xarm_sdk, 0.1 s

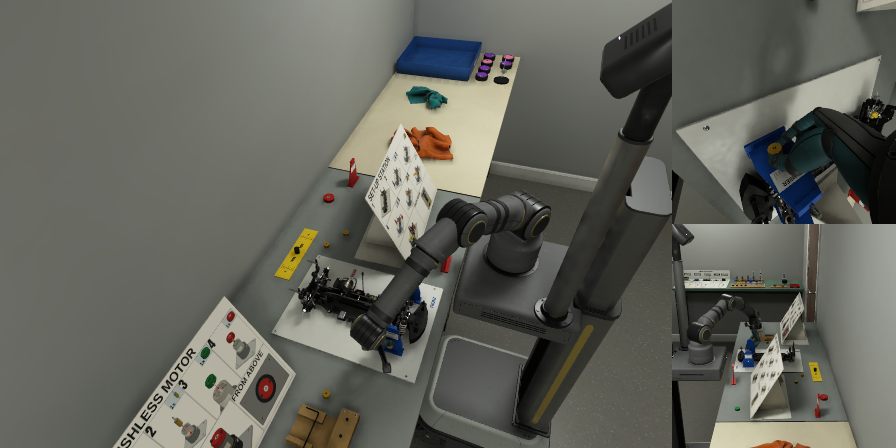R 307 340 49, -51 -58 -64, 79 -1 -62, 4, tips 12 27 104, 14 52 105, 6 37 58. Base. Camera 133 944 1066, 32 -66 -68, -92 -39 -6
arm.set_servo_cartesian([307.5, 340.3, 49.1, -135.8, 27.4, 113.7])
arm.set_gripper_position(47)
arm.move_thumb(12.3, 27.5, 104.1)
arm.move_index(14.2, 52.3, 104.7)
arm.move_middle(5.6, 36.7, 58.4)
base.move(0.0, 0.0, 0.0)

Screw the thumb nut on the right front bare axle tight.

arm.set_servo_cartesian([304.9, 341.7, 50.2, -174.3, 35.1, 93.1])
arm.set_gripper_position(0)
arm.move_thumb(15.3, 49.5, 95.1)
arm.move_index(16.2, 32.3, 96.7)
arm.move_middle(5.6, 36.6, 56.3)
